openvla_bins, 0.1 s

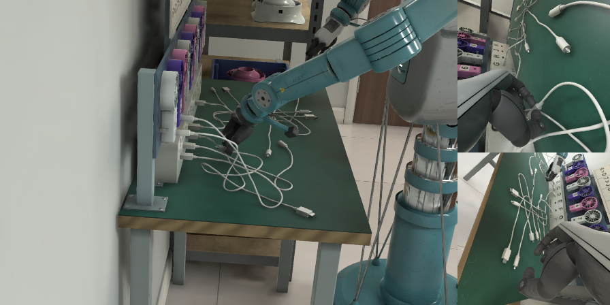R 254 -273 1984, -38 73 56, -57 29 -77, 15, tips 18 26 106, 17 68 108, 7 43 74. L -13 -3 1505, -55 79 28, 10 39 -92, 0, tips 18 -34 106, 19 -56 108, 6 -43 67. Base. Camera 605, 6 -92 -39

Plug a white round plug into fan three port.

128 128 128 128 128 128 40 128 128 128 128 128 128 128 128 128 128 126 127 128 128 128 1 128 128 128 128 128 128 128 127 128 128 128 128
